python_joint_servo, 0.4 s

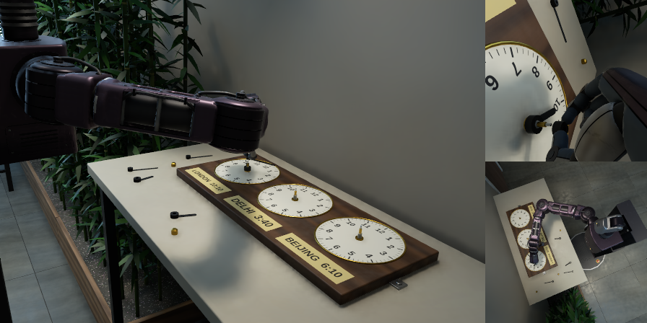R joints 81 43 -93 101 75 -38 -32, 551 -59 61, 46 -4 -89, 10 100 0, 4, tips 15 26 90, 15 48 92, 6 37 54, -9 35 49, -18 35 44. Torso joints 641. Base. Camera -82 -966 474, 52 77 -36, 84 -55 3
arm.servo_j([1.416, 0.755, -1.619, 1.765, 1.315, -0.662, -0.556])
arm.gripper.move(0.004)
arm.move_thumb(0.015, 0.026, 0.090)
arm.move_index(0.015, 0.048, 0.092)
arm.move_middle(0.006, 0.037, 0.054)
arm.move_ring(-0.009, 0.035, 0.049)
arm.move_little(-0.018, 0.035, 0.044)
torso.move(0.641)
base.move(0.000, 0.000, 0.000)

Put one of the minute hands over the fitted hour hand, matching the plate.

arm.servo_j([1.403, 0.743, -1.622, 1.740, 1.364, -0.645, -0.635])
arm.gripper.move(0.000)
arm.move_thumb(0.015, 0.030, 0.089)
arm.move_index(0.016, 0.044, 0.089)
arm.move_middle(0.006, 0.037, 0.055)
arm.move_ring(-0.009, 0.035, 0.048)
arm.move_little(-0.018, 0.034, 0.044)
